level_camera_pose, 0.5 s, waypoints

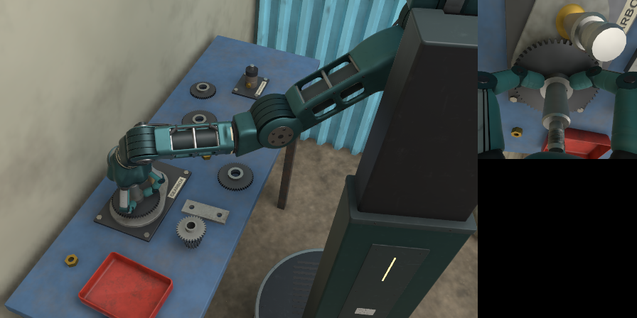R -222 859 653, 0 100 0, 79 0 -62, 34, tips 0 -27 136, 22 13 136, -21 12 136. Base. Camera 897, 2 74 68, 100 -3 0
R445715413500600500579500438034t500500500i500500500m500500500 B500500500

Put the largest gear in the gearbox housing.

R445717413500600500579500438019t500508495i489493493m509494494
